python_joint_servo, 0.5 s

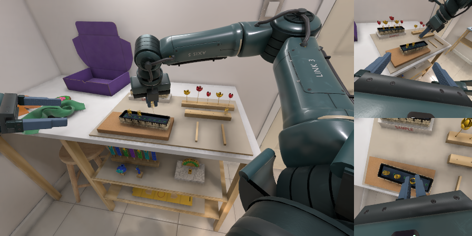R joints 124 46 -116 109 -94 78 81, 512 -232 920, 41 -16 -90, -34 -94 1, 13. L joints 57 20 -25 85 -86 82 -41, 538 28 973, 7 -92 -38, -100 -7 0, 110. Torso joints 243. Base. Head -35 37. Camera 100 -50 1185, 65 -46 -60, -58 -82 0
right.servo_j([2.164, 0.796, -2.026, 1.900, -1.648, 1.354, 1.411])
right.gripper.move(0.013)
left.servo_j([0.998, 0.342, -0.444, 1.489, -1.499, 1.424, -0.715])
left.gripper.move(0.110)
torso.move(0.243)
base.move(0.000, 0.000, 0.000)
head.move(-0.616, 0.644)

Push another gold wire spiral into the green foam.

right.servo_j([2.110, 0.745, -2.030, 1.890, -1.688, 1.322, 1.472])
right.gripper.move(0.010)
left.servo_j([0.997, 0.342, -0.444, 1.488, -1.498, 1.424, -0.716])
